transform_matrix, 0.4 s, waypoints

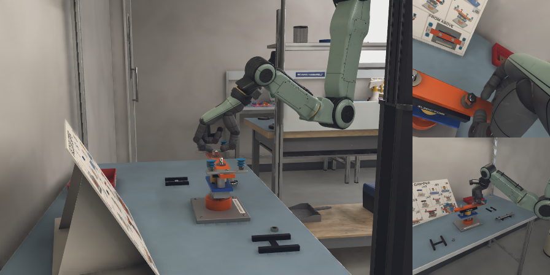R 498 236 150, 0 0 -100, 100 -1 0, 9, tips 22 36 128, 24 76 130, 8 52 89, -13 48 79. Base. Camera 425 1383 389, 9 -98 -17, -100 -9 -1
matrix: 0.006 1.000 -0.002 0.498 1.000 -0.006 -0.001 0.236 -0.001 -0.002 -1.000 0.150; gripper: 0.009; thumb: 0.022 0.036 0.128; index: 0.024 0.076 0.130; middle: 0.008 0.052 0.089; ring: -0.013 0.048 0.079
base: 0.000 0.000 0.000

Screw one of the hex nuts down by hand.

matrix: 0.007 1.000 0.004 0.505 1.000 -0.007 0.003 0.270 0.003 0.004 -1.000 0.150; index: 0.023 0.075 0.130; ring: -0.013 0.048 0.080
base: 0.000 0.000 -0.001
